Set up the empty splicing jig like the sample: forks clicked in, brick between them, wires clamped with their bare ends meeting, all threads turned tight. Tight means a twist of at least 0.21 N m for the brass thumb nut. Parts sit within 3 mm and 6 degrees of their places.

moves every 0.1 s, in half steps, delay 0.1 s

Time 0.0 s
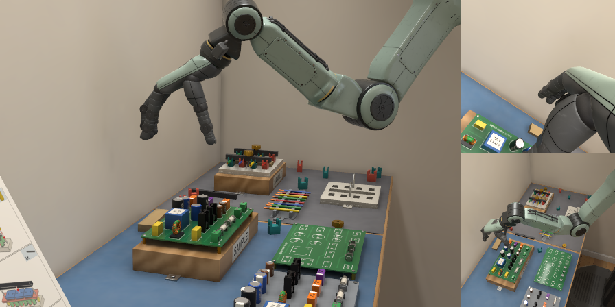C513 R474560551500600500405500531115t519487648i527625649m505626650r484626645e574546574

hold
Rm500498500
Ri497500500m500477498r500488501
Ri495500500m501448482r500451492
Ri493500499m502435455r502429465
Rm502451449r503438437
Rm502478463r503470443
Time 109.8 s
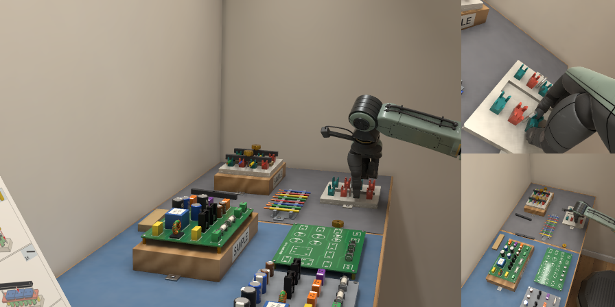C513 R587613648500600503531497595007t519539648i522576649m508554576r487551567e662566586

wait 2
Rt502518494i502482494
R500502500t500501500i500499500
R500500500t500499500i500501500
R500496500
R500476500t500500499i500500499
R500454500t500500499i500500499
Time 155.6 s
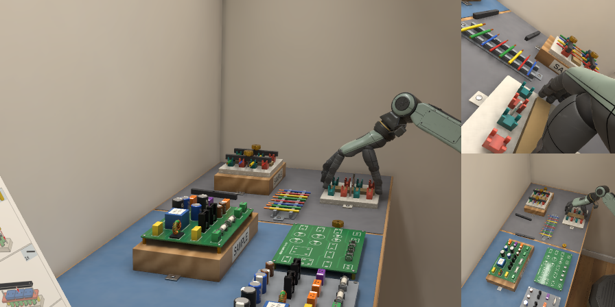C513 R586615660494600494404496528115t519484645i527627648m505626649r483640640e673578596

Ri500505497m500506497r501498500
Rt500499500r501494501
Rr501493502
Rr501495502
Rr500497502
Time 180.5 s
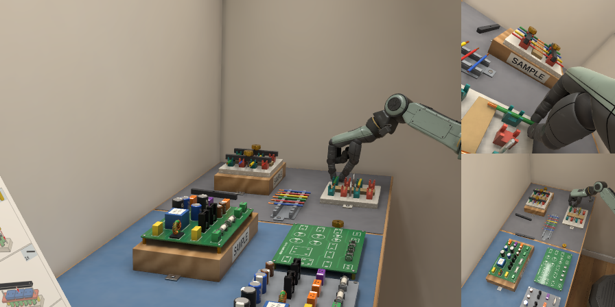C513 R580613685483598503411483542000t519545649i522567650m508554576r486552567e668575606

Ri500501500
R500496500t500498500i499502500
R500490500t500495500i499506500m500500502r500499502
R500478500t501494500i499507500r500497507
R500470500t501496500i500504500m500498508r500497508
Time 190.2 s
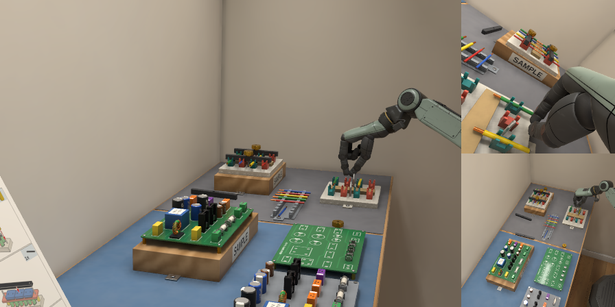C513 R588609683484599504410483541000t519549648i523564650m508553582r486550573e673577602

R499480498500508500500t500498500i499502500m500499503r500499503
R495468491500516500500t501494500i499506500m500499506r500499506
R490460482500526500500t501493501m500500507r500499506
R481464469500532500500
R473476460500532500500t500498500
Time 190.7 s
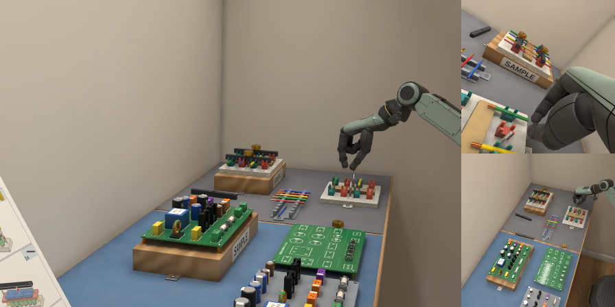C513 R587602681484599506416483552000t520544648i522569650m508552588r487549578e672577599

R476488463502526499500
R479496470502520499500
R481500472500518500500
R478500466500522500500
R470500457500528500500
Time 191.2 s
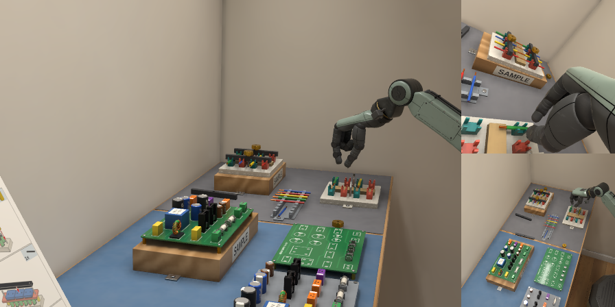C513 R581599671487599511433483572000t520542648i522570650m508553590r487549580e671579592

R465500448500534500500
R464500446500536500500
R463500448500536500500
R464500449500536500500
R465500448500536500500
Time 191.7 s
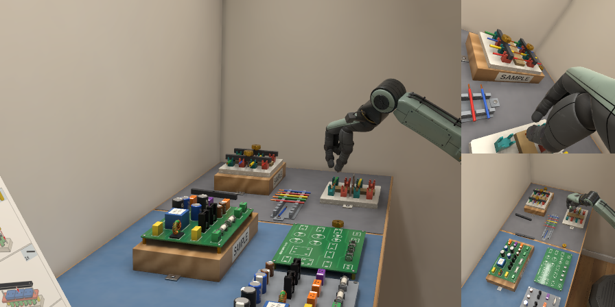C513 R571599657491598515460483590000t520542648i522570650m508553590r487549580e664578588

R464500446500536500500
R463500448499536498500
R463500448499534498500
R464500449499534498500
R468500454499532498500
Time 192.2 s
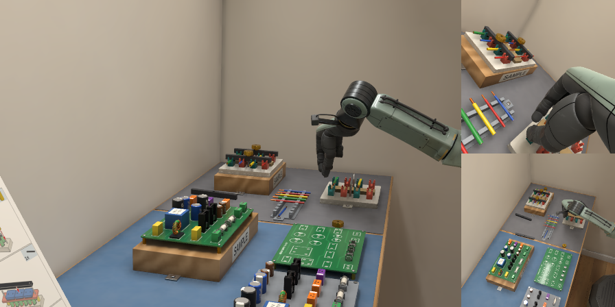C513 R562599642496598517493482598000t520542648i522570650m508553590r487549580e649573585

R472500461499528498500
R478500469500522500500
R483500475500518500500
R481508472497520500500
R475516466497526500500
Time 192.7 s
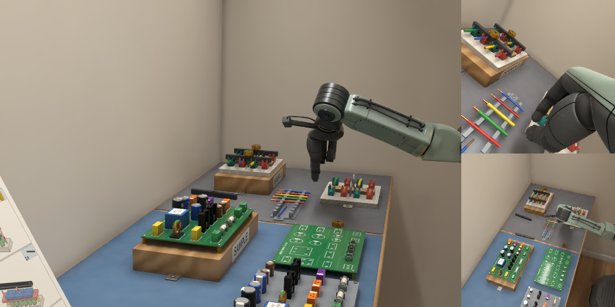C513 R555599633501598518517482597000t520542648i522570650m508553590r487549580e636567582

R478528471500528500500
R486536481500524500500
R495532491499516498500
R499522498500508500500
R500512500
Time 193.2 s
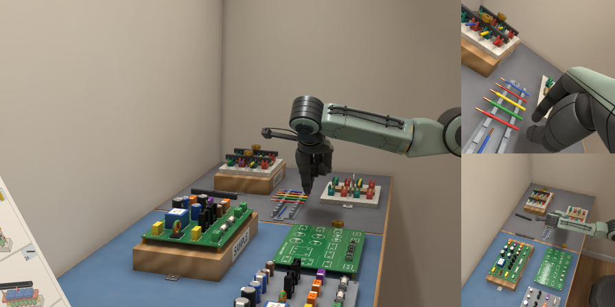C513 R552606627505598517536482592000t520542648i522570650m508553590r487549580e628561581

R500504500498500501500
hold
hold
R494516505
R489534509
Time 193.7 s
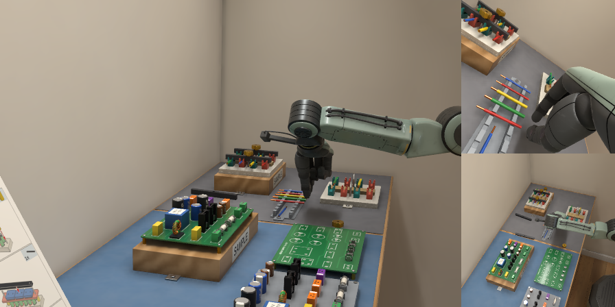C513 R551608627504598517537483591000t520542648i522570650m508553590r487549580e627560581

R488540510
R488536510
R492520507
hold
hold
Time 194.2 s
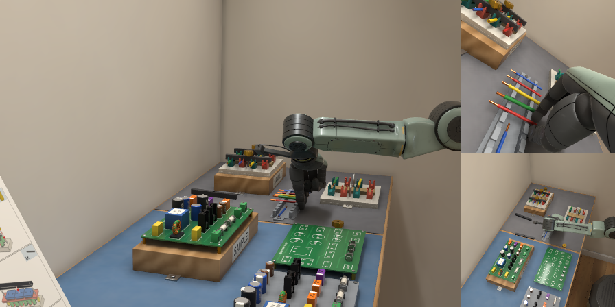C513 R549616630504598517537483591000t519543648i522570650m508553590r487549580e624558582

hold
Rt500501500
Rt500504500i500497500
hold
Rt500504500i500496500
Rt500504500i500496500
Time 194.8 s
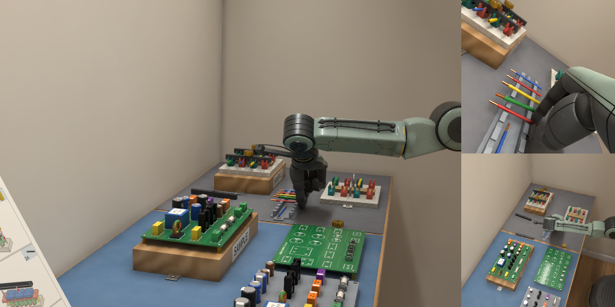C513 R549616629504599517537483591000t519545648i522568650m508553590r487549580e624558582

Rt500501499i500498499
Rt501506498i501493498m500500497r500500497
Rt502511495i502489495m500499496r500500496
Rt502513496i502488496
Rt502513496m500500496r500500496
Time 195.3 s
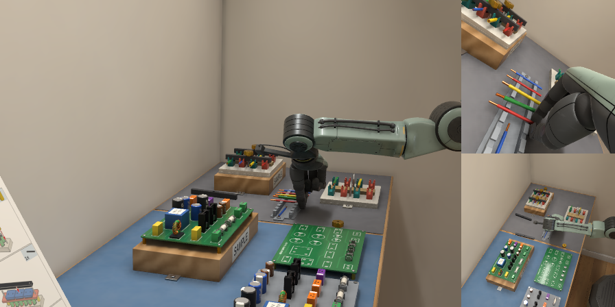C513 R549616630504599517537483591000t519547648i522566649m508552587r487549577e624558582

Rm500500496
Rm500500496r500500497
Ri502488495m500500496r500501497
R500498500
R500490500m500500496r500501497
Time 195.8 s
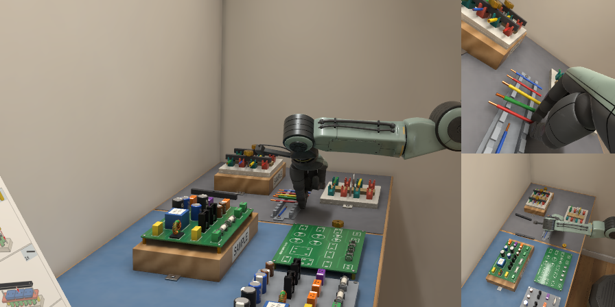C513 R549616630504598517537483591000t519547648i522566650m508552581r487549572e624558582

R500478500500498500500
R503462503500488500500m500500497r500501497
R509450508500476500500
R522448516500470500500m500501498r500501498
R532450525500468500500
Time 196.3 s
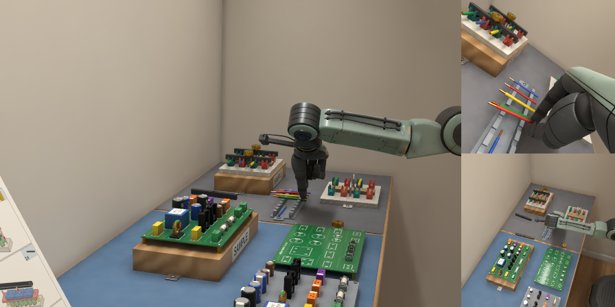C513 R550607631502599517525483595000t519547648i522566649m508553577r486551568e632564582

R540462534500466500500
R547476542500466500500
R543488537502470499500
R535494528503478500500
R531500526501480502500
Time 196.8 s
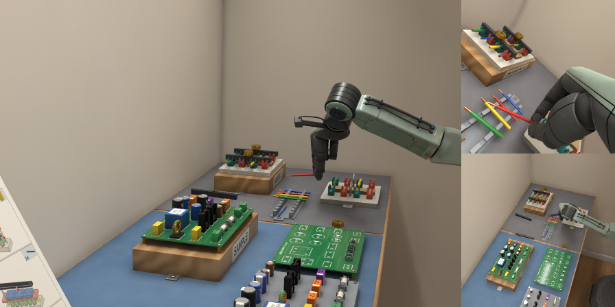C513 R561599640497599517496483598000t519547648i522566649m508553576r486551568e650573585

R533502529500478500500
R543502537500472500500
R552500545500468500500
R558500548500466500500
R556500547501464502500
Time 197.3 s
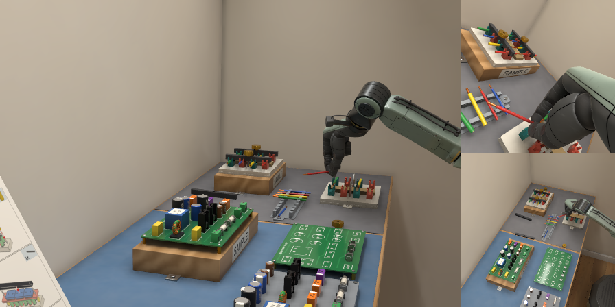C513 R572599650493599515470484594000t519547648i522566649m508553576r486551568e667578586

R556500547501464502500
R556500547500464500500
R555500548500464500500
R556500549501464502500
R553500546501466502500
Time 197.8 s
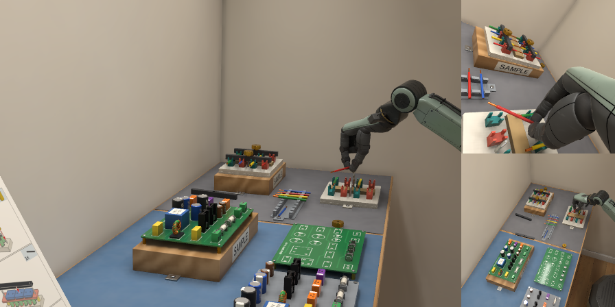C513 R586599662488599512442484580000t519547648i522566649m508553576r486551568e677580585

R549500542500468500500
R540500534500474500500
R528502526500482500500
R527506525499482498500
R532512528500478497500
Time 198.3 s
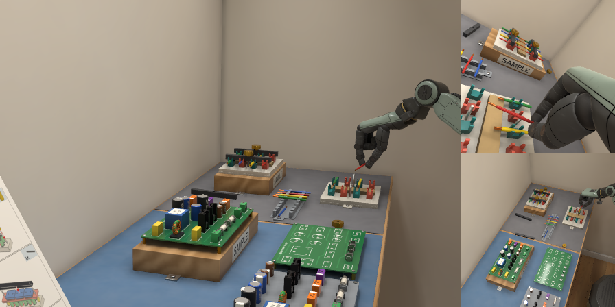C513 R598599672484598508423483562000t519547648i522566649m508553576r486551568e680580588

R531522526500476500500
R524536522500474500500
R515536514500480500500
R505528503500488500500
R502516499500494500500
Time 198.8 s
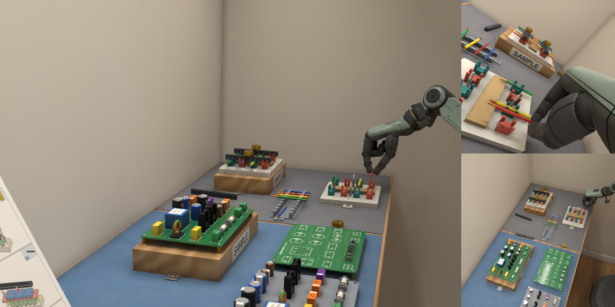C513 R605607678483598505411483543000t519547648i522566649m508553576r486551568e681580593

hold
hold
R500506500
R500514500497502500500
R500514500
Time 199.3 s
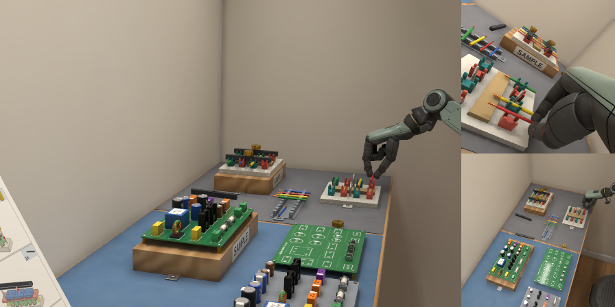C513 R605609678483598504411483541000t519547648i522566649m508553576r486551568e681580593

R501510502498500501500
R500510500
R500510500
R500506500
hold
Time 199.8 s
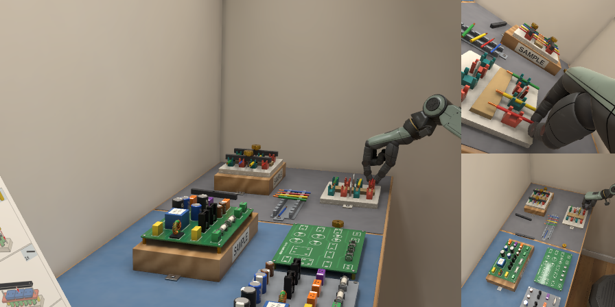C513 R605612678483598503411483542000t519547648i522566649m508553576r486551568e681580593

hold
R500500500t502509497i502491497r500501500
R500502500t501503499i501497499r500501500
Rt500499500i500501500r500499500
R500498500r500499500
R500496500t500499500i499501500
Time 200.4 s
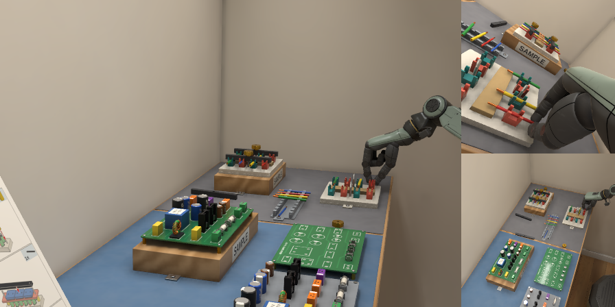C513 R605613678483598503411483542000t519546648i522567650m508553576r486552568e681580593

R500494500t500499500
R500486500t500497500i499503500
R500476500t500496500i499505500
R500468500i499504500m500500501r500500501
R500468500t500497500m500497504r500499506
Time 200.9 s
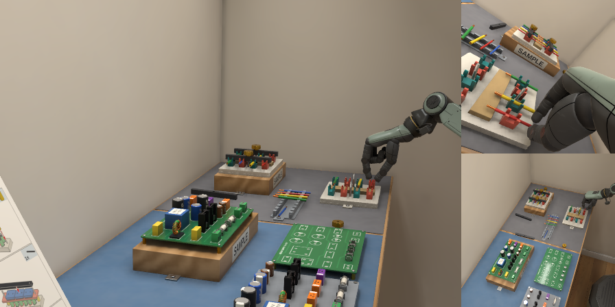C513 R605609678483598503411483542001t519542648i521571650m508553576r486551568e681580594

R500480500t501497500i500501500m500499509r500497507
Ri500501500m500500506r500498508
Ri500501500m500500504r500499506
Rm500500503r500500505
R500498500
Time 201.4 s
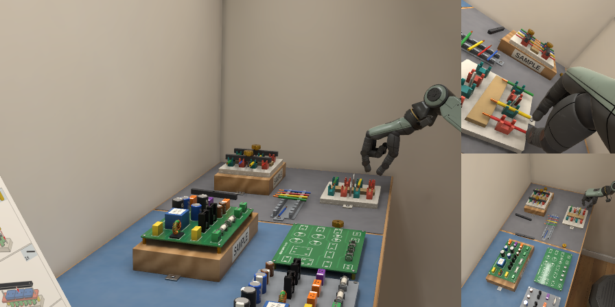C513 R605605678483598503411483542005t520539648i521573650m508552584r487548577e680579594

R499488498500502500500m500500503
R496478495500506500500m500500503
R485478492501508502500
R474484485501510502500m500501502
R465492480501514502500m500501502
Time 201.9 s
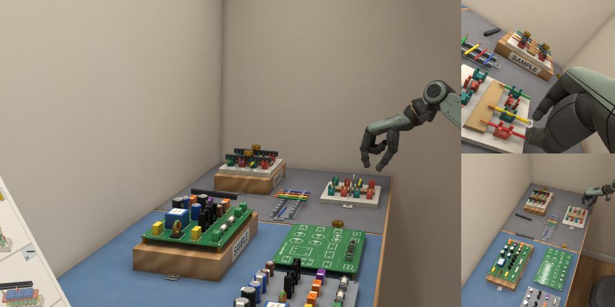C513 R603601677482598504413482546004t520539648i521573650m508552588r487548579e680580593

R454498474501516502500
R437500464504522502500
R419500456505530503500
R413500451505532503500
R413500451504530502500
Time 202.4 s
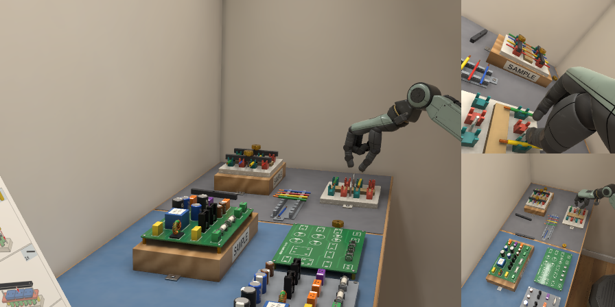C513 R586601668483598511425480563005t520539648i521573650m508552590r487548579e677580588

R413502451504530502500
R411500453505532503500
R410500451505532503500
R406500449505534503500
R404500448504534502500
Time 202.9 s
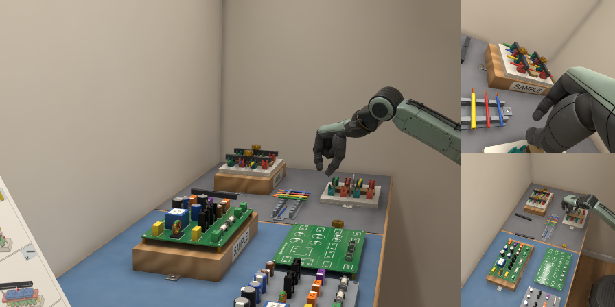C513 R564601656485597519445476580005t520539648i521573650m508552590r487548579e666578588

R404500448504534502500
R411498453504532502500
R425498459504526502500
R441500469503520500500
R456502477503516500500
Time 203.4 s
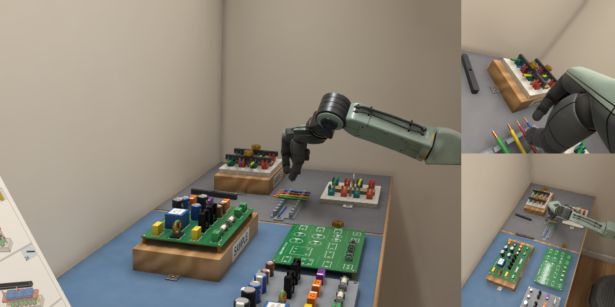C513 R539601643491596527472471592005t520539648i521573650m508552590r487548579e641569585

R466510482503514500500
R470526484502514499500
R478530487500512500500
R489528494500508500500
R499520498
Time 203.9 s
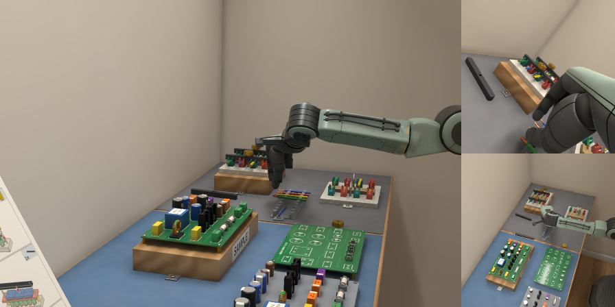C513 R530605638496595530486469594005t520539648i521573650m508552590r487548579e627560583

hold
hold
hold
R500502500
R500512500
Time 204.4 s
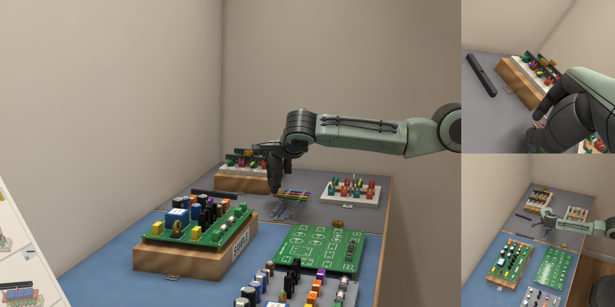C513 R530608638496595530487469594005t520539648i521573650m508552590r487548579e626559583

R500522500
R500526500
R498524501
R501514504
R504504510
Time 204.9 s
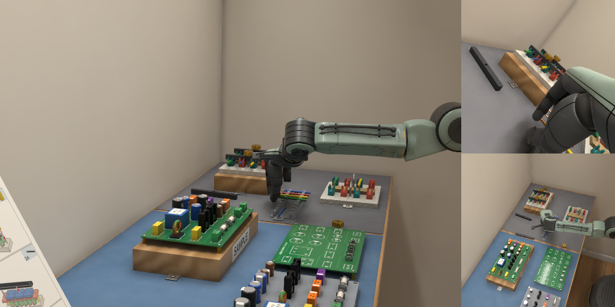C513 R529614638496595530487469594005t520539648i521573650m508552590r487548579e625559583

R506500513
R503500513
R503500513
R504500510
R502500506
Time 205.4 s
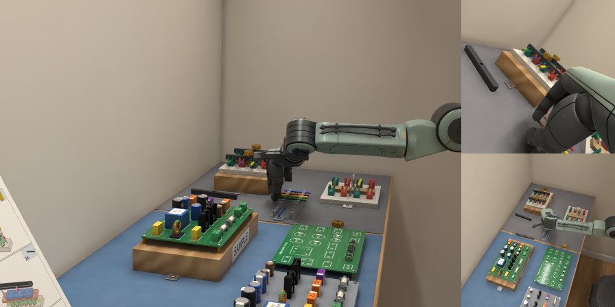C513 R531614641496595530487469594005t520539648i521573650m508552590r487548579e626559585

hold
R499498498
R499494496
R499488496
R500480497
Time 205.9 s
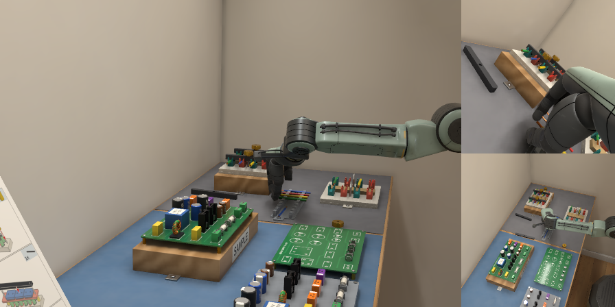C513 R531613641496595530487469594005t520539648i521573650m508552590r487548579e626559585

R500474500
R500472500
R500482500
hold
hold
